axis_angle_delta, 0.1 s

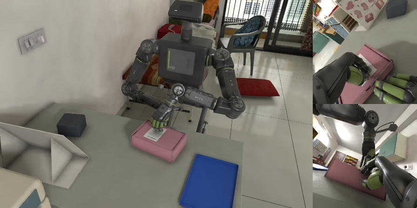R 384 23 832, 87 34 -35, 39 -6 92, 13, tips 15 33 124, 24 61 126, 6 61 125, -10 40 66, -21 39 60. L 443 11 868, -6 -5 -100, -90 43 3, 10, tips 15 -35 124, 21 -60 126, 4 -59 125, -12 -59 122, -28 -61 109. Base. Camera 1437 395 1703, -78 -31 -55, -39 92 3

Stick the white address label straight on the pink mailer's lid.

right position: 0.0 0.0 0.0; gripper: 1.3; thumb: 0.0 0.0 0.0; index: 0.0 0.0 -0.1; ring: 0.0 0.0 0.0; little: 0.0 0.0 0.0
left position: -1.9 0.3 -0.8; rotation: 0.29 0.96 0.00 1.3; gripper: 1.0; thumb: 0.0 0.0 0.0; index: 0.0 0.2 0.0; middle: 0.0 -0.1 0.2; little: 0.0 0.0 0.0
base: 0.0 0.0 0.0
